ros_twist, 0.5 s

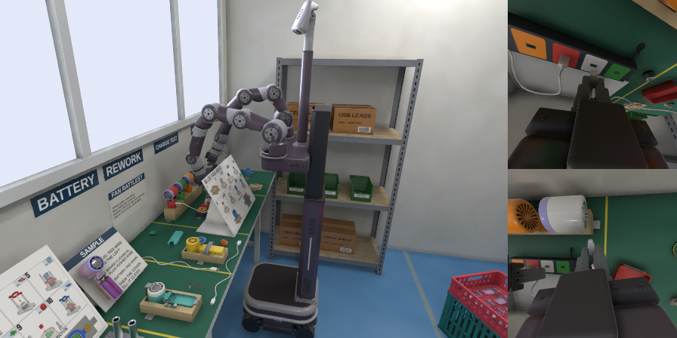R 493 -61 136, 36 12 -93, 17 -98 -6, 11. L 419 106 78, -35 -13 -93, 20 -98 6, 15. Base. Camera -113 1504 744, 19 -92 -33, -98 -21 2

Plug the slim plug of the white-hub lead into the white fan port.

right_twist: {linear: {x: 0.006, y: 0.010, z: -0.069}, angular: {x: -0.10, y: -0.11, z: -0.28}}
right_gripper: {position: 0.000}
left_twist: {linear: {x: 0.000, y: 0.003, z: 0.000}, angular: {x: 0.10, y: -0.04, z: -0.36}}
left_gripper: {position: 0.000}
cmd_vel: {linear: {x: 0.000, y: 0.000}, angular: {z: 0.000}}
